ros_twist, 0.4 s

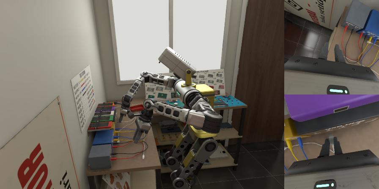R 561 -147 53, 39 -1 -92, -1 -100 0, 15. L 447 370 205, 43 6 -90, 14 -99 0, 21. Base. Camera 448 1152 740, -6 -94 -34, -99 8 -6

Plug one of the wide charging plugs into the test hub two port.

right_twist: {linear: {x: 0.030, y: 0.000, z: 0.000}, angular: {x: 0.01, y: 0.02, z: 0.00}}
right_gripper: {position: 0.000}
left_twist: {linear: {x: 0.000, y: 0.000, z: 0.000}, angular: {x: 0.00, y: 0.00, z: 0.00}}
left_gripper: {position: 0.021}
cmd_vel: {linear: {x: 0.000, y: 0.000}, angular: {z: 0.000}}
